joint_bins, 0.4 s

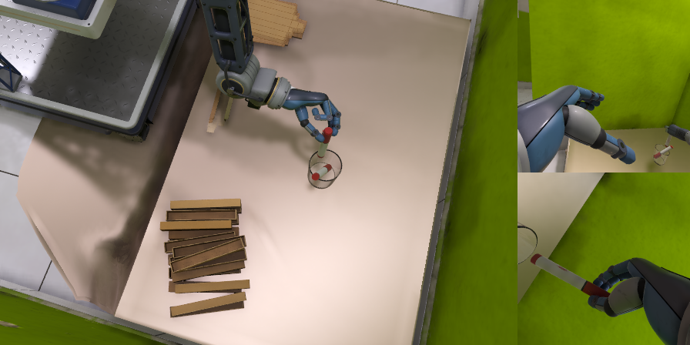R joints 5 65 -13 104 -9 -65 -60, 823 -287 250, 67 -63 -39, 70 71 6, 12, tips 12 26 104, 20 51 105, 5 52 105, -8 36 46. L joints 36 25 -5 137 101 78 -100, 596 198 485, 29 -85 -43, -95 -19 -26, 81, tips 13 10 103, 18 -89 104, 3 -89 105, -11 -90 102. Torso joints 193. Camera 800 -653 1091, -10 28 -95, 96 28 -2

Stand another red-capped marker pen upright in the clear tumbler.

131 168 131 99 135 115 126 1 128 128 128 128 128 128 128 128 128 128 128 128 128 128 128 128 128 128 128 255 128 128 128 128 128 128 128 128 128 128 128 128 128
